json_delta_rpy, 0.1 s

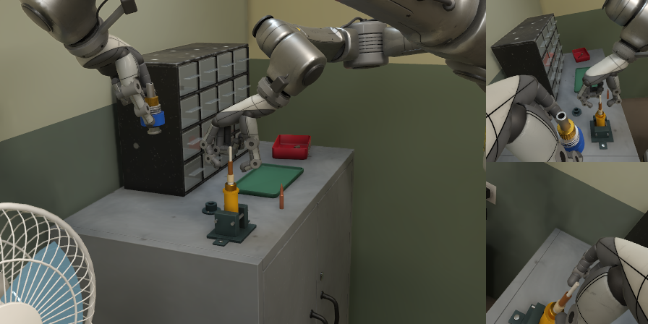R 553 169 1030, -1 21 -98, 98 22 4, 24, tips 15 23 122, 17 79 123, 7 47 80, -11 44 71. L 575 343 1164, -33 -22 -92, -54 84 0, 19, tips 15 -26 134, 16 -74 135, 7 -49 68, -11 -47 60. Base. Camera -66 1000 1364, 55 -78 -30, -82 -57 -2

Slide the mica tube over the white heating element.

{"right": {"position": {"x": 0.0, "y": 0.0, "z": 5.0}}, "left": {"grip": 0.04}}
